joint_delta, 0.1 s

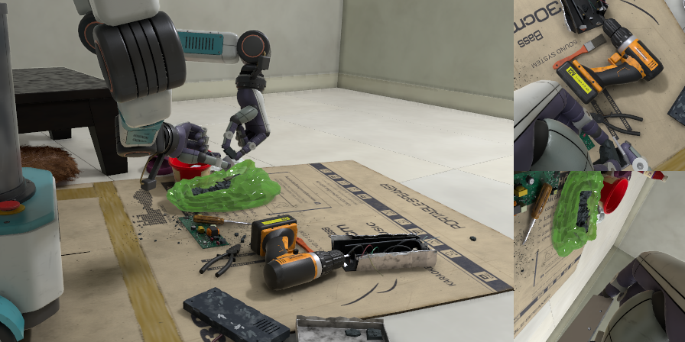R joints 42 14 -92 78 -75 -48 24, 456 111 224, 96 -6 -27, 3 99 -12, 34, tips 24 7 123, 15 80 123, 7 31 73, -8 29 66, -17 31 57. L joints 41 18 -29 85 39 -91 33, 481 90 244, -73 -25 -64, -67 7 74, 3, tips 16 -30 122, 18 -62 122, 7 -33 70, -8 -29 64, -17 -31 56. Torso joints 7. Camera 131 -955 530, 34 89 -29, 94 -35 3

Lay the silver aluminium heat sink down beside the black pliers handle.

R499498499497493498509484t502540489i505459490m500500499r500500498l500500500 L508500501499503493500497t504478492i502521493r500500498l501500501
